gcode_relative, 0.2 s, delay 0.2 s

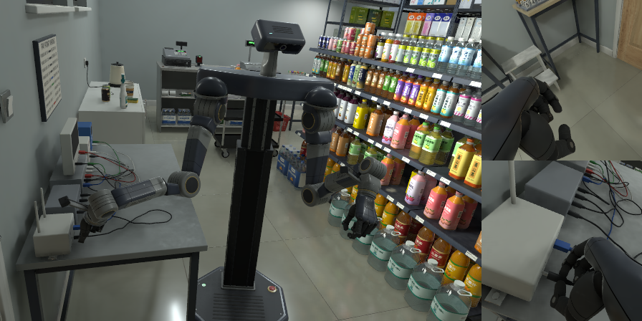R 389 -592 30, 10 -33 -94, -97 -24 -2, 0, tips 19 35 106, 19 56 108, 6 45 63, -10 43 56, -22 42 50. L 441 269 155, 1 -34 -94, -100 0 0, 10, tips 18 -29 106, 18 -65 108, 6 -44 74, -10 -40 66, -21 -39 60. Base. Camera 1372 -163 752, -93 7 -37, 3 99 10

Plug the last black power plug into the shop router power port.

T1 G91 G1 X0.8 Y-2.4 Z0.3 A0.0 B0.0 C0.0 S0.0
T1 M100 (thumb) 1.3 2.9 -1.0
T1 M100 (index) 0.9 -2.4 -2.1
T2 G91 G1 X-0.1 Y0.4 Z-0.1 A0.0 B0.0 C0.0 S10.3
